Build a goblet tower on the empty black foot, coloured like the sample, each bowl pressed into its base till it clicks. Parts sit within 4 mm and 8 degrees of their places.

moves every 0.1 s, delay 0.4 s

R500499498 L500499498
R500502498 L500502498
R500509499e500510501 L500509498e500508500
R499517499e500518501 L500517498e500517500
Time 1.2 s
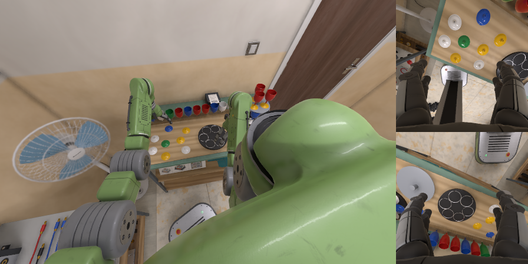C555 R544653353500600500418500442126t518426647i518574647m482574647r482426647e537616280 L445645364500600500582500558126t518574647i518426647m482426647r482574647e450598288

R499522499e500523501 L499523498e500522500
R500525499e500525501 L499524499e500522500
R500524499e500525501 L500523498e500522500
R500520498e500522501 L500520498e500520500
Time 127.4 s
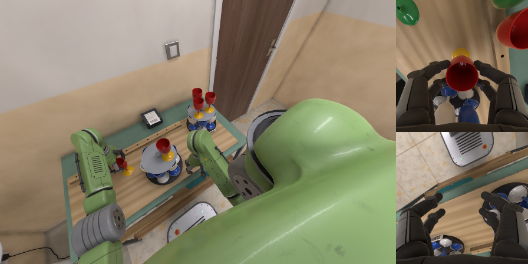C555 R503661311499600500403499477072t518456646i518544647m482543647r482456647e549619254 L398664316498600501477498597041t519528645i518471645m482471646r482529645e436609249

L518452516500505500500
L523455515500506500500
R500500500 L528458514500506499500
L533461512500506499500
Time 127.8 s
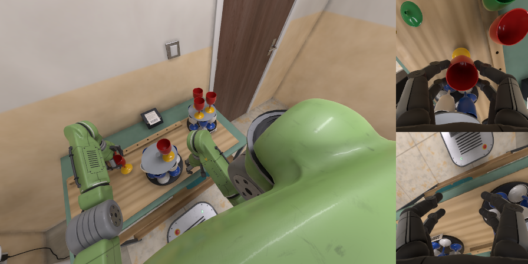C555 R504661311500600500403500477072t518456646i518544647m482543647r482456647e551619253 L400652319500600500480500598041t519529646i518471645m482471646r482529646e436601252

L537465511500506500500
L541469509500505500500e514485510
L545475509500505500500e515491510
L547483509500506500500e517492508
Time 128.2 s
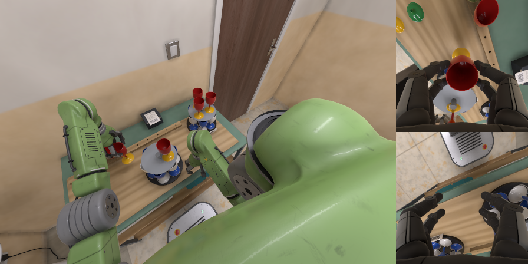C555 R503661311500600500403500477072t518456646i518544647m482543647r482456647e550619253 L408635325500600500488500599041t519529646i518471645m482471646r482529646e437592256

L545494507500506499500e517496506
L541503506500505499500e515503505
L527507503e510505503
L513506501
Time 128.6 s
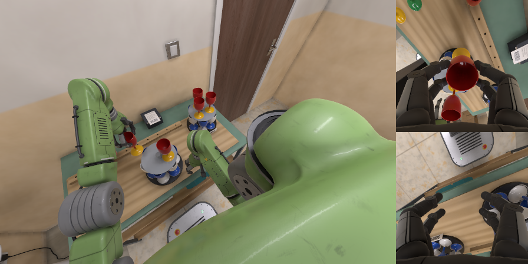C555 R503661311500600500403500477072t518456646i518544647m482543647r482456647e550618253 L428621331499600500497500600041t519529646i518471645m482471646r482529646e446584260

L504506499
L501504498500501499500
L500502498
hold
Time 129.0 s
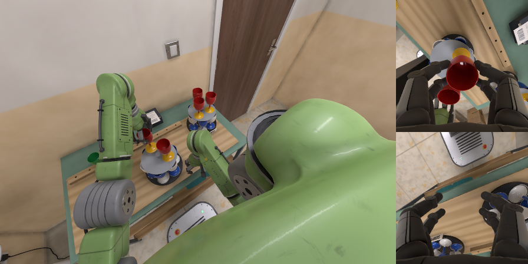C555 R503660311500600499403499477072t518456646i518544647m482543647r482456647e550618253 L443622333500600500503500600041t519529646i518471645m482471646r482529646e450585261

hold
L500499499
L500500499
L500506498502500501500
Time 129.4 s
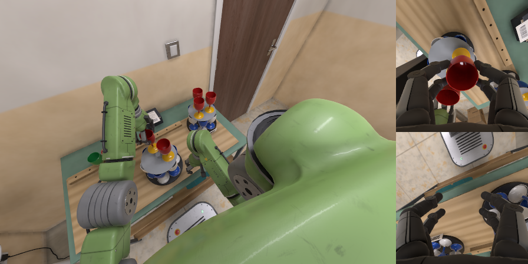C555 R503661311500600500403500477072t518456646i518544647m482543647r482456647e550618253 L444623333500600500504500600041t519529646i518471645m482471646r482529646e451587261

L500511498503500501500
L500510498502500501500
L500507499
L500506499
L500506499
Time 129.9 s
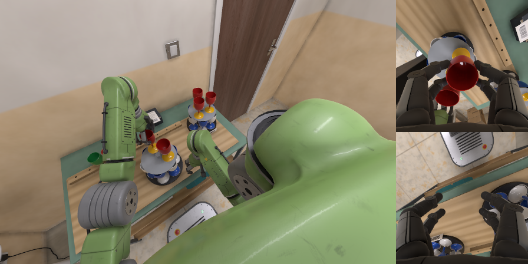C555 R503661311500600499403499477072t518456646i518544647m482543647r482456647e550619253 L444625333500600501504499600041t519529646i518471645m482471646r482529646e451588260

hold
L500502498
hold
hold
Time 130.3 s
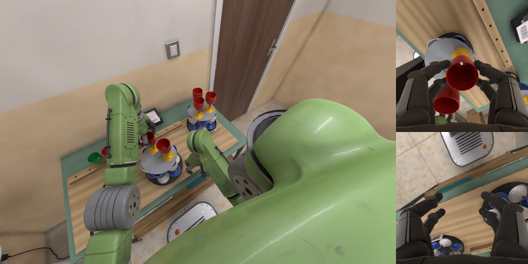C555 R503660311500600500403500477072t518456646i518544647m482543647r482456647e550619253 L444628334499600502504498600041t519529646i518471645m482471646r482529646e451592260

L500501499t500494499i500510498m500510498r500490498
L500500499t500501500i500501500m500501500r500499500
Li500499500m500499500r500501500
Lt500501500i500498500m500498500r500501500
Lt500501500i500498500m500498500r500501500
